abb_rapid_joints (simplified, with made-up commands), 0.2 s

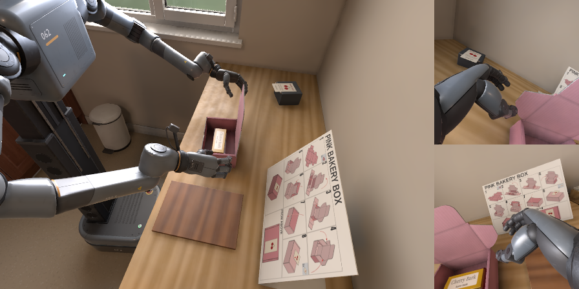R joints 28 72 -66 106 -31 -23 172, 592 -176 1022, 39 71 -58, 88 -47 2, 50, tips 17 14 124, 27 80 124, 6 80 125, -16 80 121. L joints 17 52 -41 90 26 -6 101, 663 216 1007, 35 -82 -45, -92 -39 0, 50, tips 17 -14 124, 27 -80 125, 6 -81 125, -16 -80 121. Torso joints 799. Base. Camera 587 -649 1605, 0 67 -74, 100 4 3
T_ROB_R: MoveAbsJ [28.3,71.8,-66.4,105.5,-31.0,-23.0,172.0], v10, fine, tool0;
T_ROB_R: g_MoveTo 49.6;
T_ROB_R: Set_thumb [16.7,13.8,123.8];
T_ROB_R: Set_index [26.6,80.0,124.5];
T_ROB_R: Set_middle [5.6,79.8,124.7];
T_ROB_R: Set_ring [-15.6,80.5,121.2];
T_ROB_L: MoveAbsJ [17.2,52.0,-40.6,89.9,26.1,-5.6,100.9], v10, fine, tool0;
T_ROB_L: g_MoveTo 49.9;
T_ROB_L: Set_thumb [16.8,-13.8,123.7];
T_ROB_L: Set_index [26.5,-79.9,125.0];
T_ROB_L: Set_middle [5.6,-80.5,124.8];
T_ROB_L: Set_ring [-15.6,-80.4,121.1];
Set_torso [799.1];
Set_base [0.0,0.0,0.0];

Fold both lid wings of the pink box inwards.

T_ROB_R: MoveAbsJ [18.3,59.2,-50.4,94.4,-36.1,-14.5,169.6], v400, fine, tool0;
T_ROB_R: Set_thumb [16.6,13.5,123.8];
T_ROB_R: Set_index [26.5,79.7,124.6];
T_ROB_R: Set_middle [5.6,79.7,124.4];
T_ROB_L: MoveAbsJ [17.3,52.0,-40.6,89.8,26.1,-5.4,100.8], v10, fine, tool0;
T_ROB_L: Set_thumb [16.9,-13.5,123.7];
T_ROB_L: Set_index [26.8,-80.1,125.0];
T_ROB_L: Set_middle [5.6,-80.8,124.8];
T_ROB_L: Set_ring [-15.8,-80.2,121.1];
